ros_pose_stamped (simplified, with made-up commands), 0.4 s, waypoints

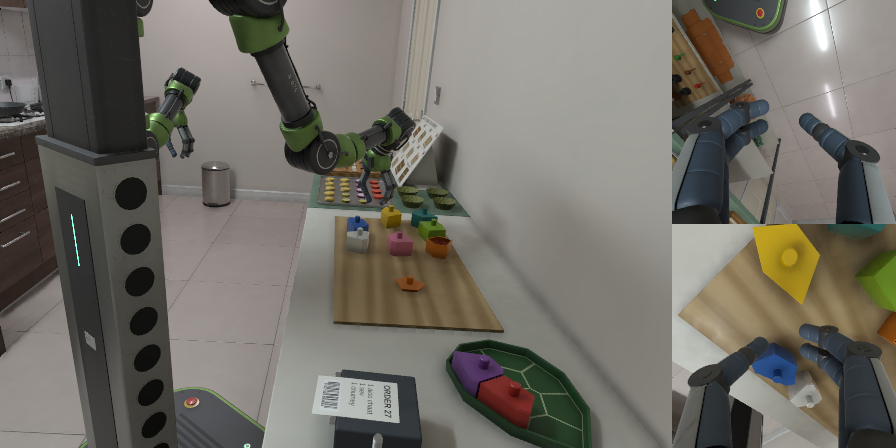R 605 -218 948, 0 -11 -99, 9 -99 11, 32, tips 0 -25 146, 12 24 146, -12 24 147. L 348 414 1012, 2 -10 -99, -18 98 -10, 31, tips 0 25 146, 12 -24 146, -12 -24 146. Base. Camera -536 -914 1353, 75 56 -35, 61 -79 6
right_pose: {position: {x: 0.6048, y: -0.2178, z: 0.9482}, orientation: {x: 0.997, y: 0.047, z: -0.002, w: 0.055}}
right_gripper: {position: 0.0320}
right_thumb: {thumb_x: 0.0000, thumb_y: -0.0252, thumb_z: 0.1456}
right_index: {index_x: 0.0115, index_y: 0.0238, index_z: 0.1462}
right_middle: {middle_x: -0.0115, middle_y: 0.0240, middle_z: 0.1466}
left_pose: {position: {x: 0.3479, y: 0.4142, z: 1.0120}, orientation: {x: -0.089, y: 0.995, z: -0.052, w: 0.008}}
left_gripper: {position: 0.0314}
left_thumb: {thumb_x: 0.0000, thumb_y: 0.0248, thumb_z: 0.1455}
left_index: {index_x: 0.0115, index_y: -0.0236, index_z: 0.1464}
left_middle: {middle_x: -0.0115, middle_y: -0.0238, middle_z: 0.1462}
base: {forward: 0.0000, left: 0.0000, turn_left: 0.000}

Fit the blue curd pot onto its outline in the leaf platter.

right_pose: {position: {x: 0.5195, y: -0.2081, z: 0.9482}, orientation: {x: 0.995, y: -0.087, z: -0.004, w: 0.052}}
right_gripper: {position: 0.0318}
right_thumb: {thumb_x: 0.0000, thumb_y: -0.0254, thumb_z: 0.1456}
right_index: {index_x: 0.0115, index_y: 0.0235, index_z: 0.1461}
right_middle: {middle_x: -0.0115, middle_y: 0.0238, middle_z: 0.1463}
left_pose: {position: {x: 0.3478, y: 0.4142, z: 1.0114}, orientation: {x: -0.091, y: 0.994, z: -0.051, w: 0.009}}
left_gripper: {position: 0.0320}
left_thumb: {thumb_x: 0.0000, thumb_y: 0.0255, thumb_z: 0.1453}
left_index: {index_x: 0.0115, index_y: -0.0239, index_z: 0.1464}
left_middle: {middle_x: -0.0115, middle_y: -0.0226, middle_z: 0.1461}
base: {forward: -0.0001, left: -0.0001, turn_left: 0.001}
